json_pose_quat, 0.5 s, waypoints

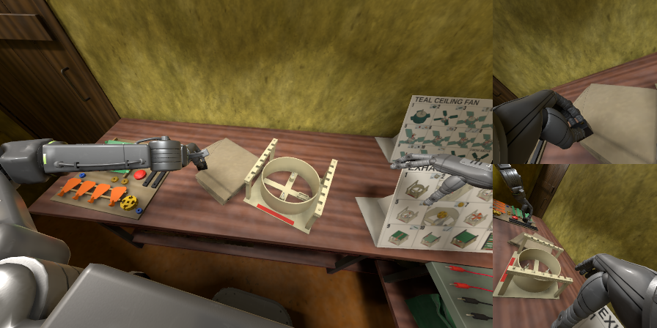R 450 -301 1083, 11 28 -95, 71 65 27, 81, tips 13 -10 103, 18 89 104, 3 90 105, -11 90 102, -24 88 86. L 475 268 972, 20 -20 -96, -87 -49 -7, 8, tips 11 -28 104, 21 -48 105, 5 -49 105, -8 -35 47, -18 -35 43. Base. Head 14 49. Camera 128 19 1418, 64 16 -75, 24 -97 0
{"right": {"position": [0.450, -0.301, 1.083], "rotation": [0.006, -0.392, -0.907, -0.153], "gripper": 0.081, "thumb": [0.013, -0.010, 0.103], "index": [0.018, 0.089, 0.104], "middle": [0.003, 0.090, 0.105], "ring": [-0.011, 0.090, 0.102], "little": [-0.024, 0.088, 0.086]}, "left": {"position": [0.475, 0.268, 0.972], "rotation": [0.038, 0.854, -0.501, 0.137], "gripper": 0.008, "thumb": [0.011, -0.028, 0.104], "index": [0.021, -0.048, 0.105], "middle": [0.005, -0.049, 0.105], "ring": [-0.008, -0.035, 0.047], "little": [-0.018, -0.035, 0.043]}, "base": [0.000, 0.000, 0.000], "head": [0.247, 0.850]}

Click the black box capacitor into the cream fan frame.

{"right": {"position": [0.450, -0.300, 1.083], "rotation": [0.005, -0.394, -0.906, -0.151]}, "left": {"position": [0.492, 0.117, 1.002], "rotation": [0.049, 0.793, -0.590, 0.144], "gripper": 0.000, "thumb": [0.018, -0.066, 0.081], "index": [0.015, -0.026, 0.094], "middle": [0.004, -0.030, 0.094], "little": [-0.018, -0.035, 0.044]}}
